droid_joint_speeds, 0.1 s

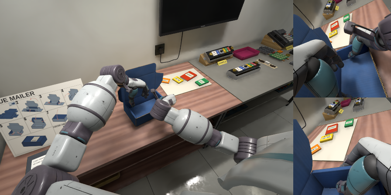R joints 43 0 -41 96 -44 -100 137, 739 -7 32, 74 3 -67, -1 -100 -7, 5, tips 18 38 152, 29 61 154, 5 64 155. L joints 74 46 -53 99 81 -66 -27, 721 154 124, -1 0 -100, -40 92 1, 75, tips 21 -10 153, 30 -105 154, 6 -106 154. Torso joints 466. Base. Camera 163 334 697, 67 -27 -69, -41 -91 -4

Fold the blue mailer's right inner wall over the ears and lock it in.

[0.00, 0.01, 0.02, -0.02, 0.03, 0.03, 0.00, 1.00, 0.000, 0.000, 0.000, 0.000, 0.000, 0.000, 0.000, 0.000, 0.000, 0.02, -0.04, -0.02, -0.04, -0.02, -0.02, 0.01, 0.37, 0.000, 0.000, 0.000, 0.000, 0.000, 0.000, 0.000, 0.000, 0.000, 0.000, -0.009, 0.007, 0.00]
